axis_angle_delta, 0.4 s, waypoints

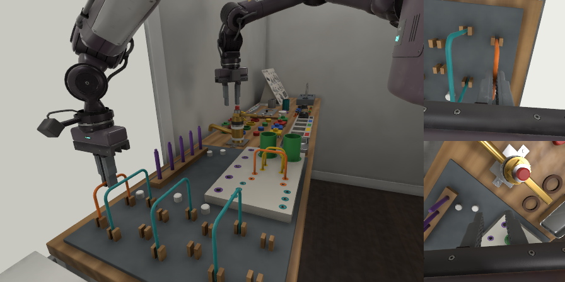R 555 -264 190, 0 0 -100, -70 -71 0, 32. L 647 228 100, 0 1 -100, 100 1 0, 5. Base. Camera 249 496 327, 44 -83 -33, -89 -45 -5

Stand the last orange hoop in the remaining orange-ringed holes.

right position: 0.0 0.0 0.0
left position: -0.3 -0.8 5.3; rotation: -0.02 -0.03 -1.00 1.8; gripper: 0.0
base: 0.0 0.0 0.0
